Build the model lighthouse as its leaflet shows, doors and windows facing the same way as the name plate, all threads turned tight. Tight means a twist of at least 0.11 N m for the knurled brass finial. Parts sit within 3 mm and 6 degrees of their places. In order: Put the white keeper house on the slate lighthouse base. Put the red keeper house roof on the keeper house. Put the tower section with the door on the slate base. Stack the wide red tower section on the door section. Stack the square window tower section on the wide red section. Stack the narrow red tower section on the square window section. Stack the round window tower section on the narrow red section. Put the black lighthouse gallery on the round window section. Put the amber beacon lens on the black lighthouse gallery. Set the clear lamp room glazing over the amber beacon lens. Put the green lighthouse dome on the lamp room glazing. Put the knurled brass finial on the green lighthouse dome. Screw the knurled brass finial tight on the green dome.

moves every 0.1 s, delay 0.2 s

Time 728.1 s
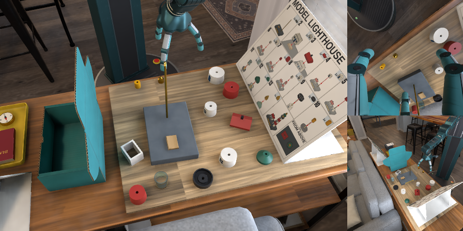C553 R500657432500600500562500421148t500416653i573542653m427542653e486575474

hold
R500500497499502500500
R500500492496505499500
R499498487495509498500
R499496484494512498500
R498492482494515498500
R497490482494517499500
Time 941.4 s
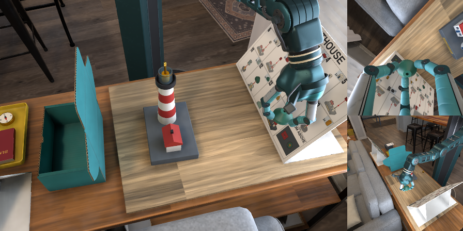C553 R566641355500600500449500586039t500476653i528516653m477513653e537590434

R500497500
R500494500e500495500
R500489501e500490500
R500484501e500484500
R500480500e500479500
R500475500i487494495m513493494e500478499
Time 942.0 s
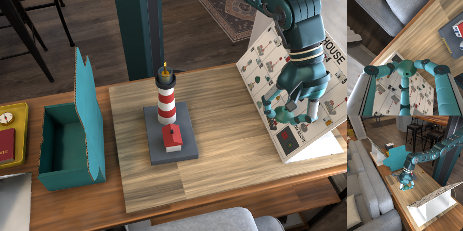C553 R566638355500600500449500586039t500476653i528516653m477513653e537588434

R500475500e500480500
R500479500e500481500
R500482501i487494496m512493495e500482500
R500481501e500481500
R500480501e500479500
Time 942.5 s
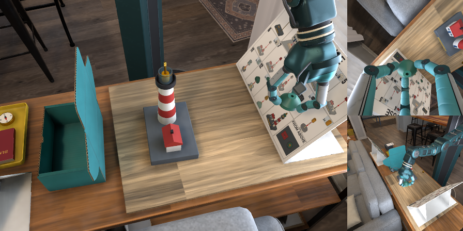C553 R566626355500600499449501586039t500476653i528516653m477513652e537577433

R500479500e500478500
R500478500e500478500
R500478500e500479500
R500479500e500480500
R500481500e500481500
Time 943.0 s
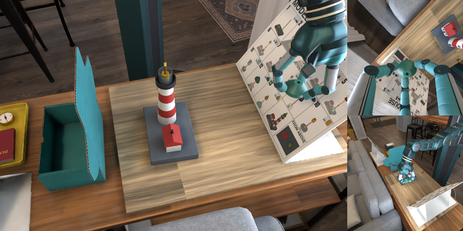C553 R566615355500600500449500586039t500476653i528516653m477513652e537565433

R500482500e500482500
R500483501e500483500
R500481501e500480500
R500478500e500478500
R500479500e500479500
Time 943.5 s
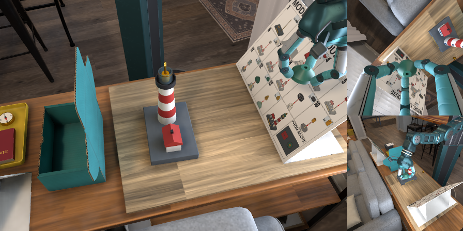C553 R566604355500600500449500586039t500476653i528516653m477513652e537555433

R500480501e500480500
R500480500i487494496e500479500
R500482500i487494496e500480500
R500486500i487494496e500483500
R500492500i487494496e500490500
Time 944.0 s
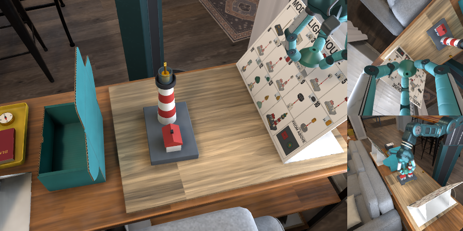C553 R566593355500600500449500586039t500476653i528516653m477513652e537544433

Ri487494496e500496500
Ri487494496
Ri487494496
Ri487494496
Ri487494496
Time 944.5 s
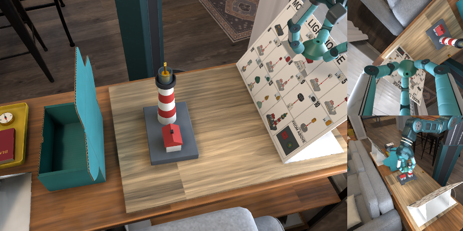C553 R566590355500600500449500586039t500476653i528516653m477513652e537539434

R496500501500499500500i487494496
R486505503501497500500i487494496
R474510505502495500500i487494496
R464514508503492500500i487494496
R457516511503490499500i487494496
R453517514502490499500i487494496
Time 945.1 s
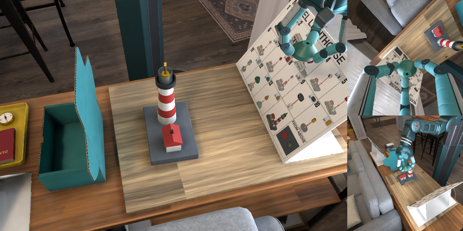C553 R560592356500600501446499584039t500476653i528516653m477513652e533544434

R451517516501489500500i487494496
R452518519501489500500i487494496
R453517521501489499500i487494496
R453517523501490499500i487494496
R454517524500490500500i487494496
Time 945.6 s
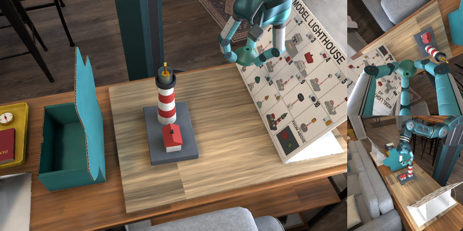C553 R535601364500600503430498572039t500476653i528516653m477513652e518561438

R455517525500490500500i487494496
R456517527499490500500i487494496
R459517527499491500500i487494496
R463517526499492500500i487494496
R468516522499493500500i487494496
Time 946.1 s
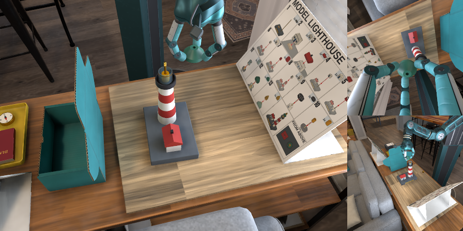C553 R512609376500600503419499558039t500476653i528516653m477513652e503575448

R476516517499495500500i487494496
R487517510500497500500i487494496
R495515505i487494496
R499509501i487494496
Ri487494496
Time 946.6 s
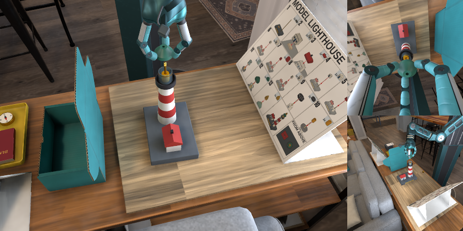C553 R495619387501600500412501547039t500476653i528516653m477513652e496582456

Ri487494496
Ri487494496
R500500501i487494496
R500501501i487494496
R501503501499500500500i487494496
R502504500499500499500i487494496
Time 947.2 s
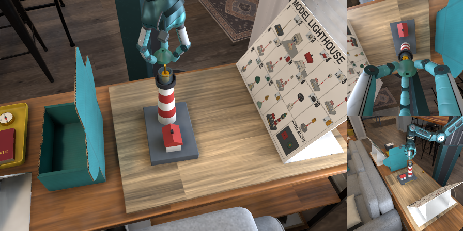C553 R494622388500600500412500547039t500476653i528516653m477513652e496583457

R502503500i487494496
R501503501i487494496
R501504501499500499500i487494496
R501504501i487494496
R500504500i487494496
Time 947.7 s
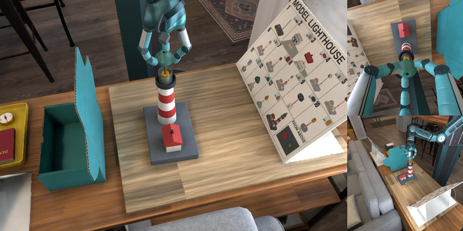C553 R495624388501600499412502547039t500476653i528516653m477513652e496584458

R500505500i487494496
R500505500i487495496
R500505500i487495496m513493494
R500504500i487495496
Ri487495496
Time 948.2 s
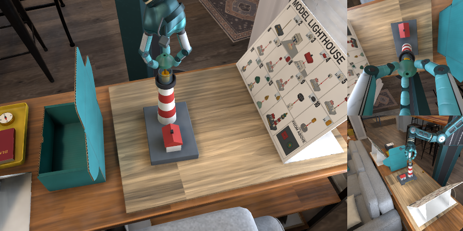C553 R495626388502600498412503547039t500476653i528516653m477513652e496584459

Ri487495496
Ri487495496
Ri487495496
R500502500i487495496
R500507500i487495496
R500511501i487495496
R500512501i487495496
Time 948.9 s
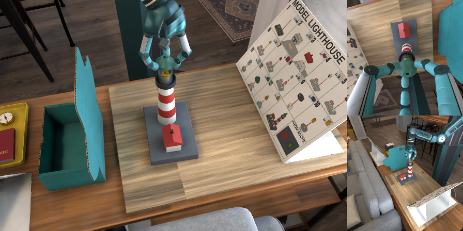C553 R495628388502600498412503547039t500476653i528516653m477513652e496585459

R500511500i487495496
R500508500i487495496
R500505500i487495496
Ri487495496
Ri487495496
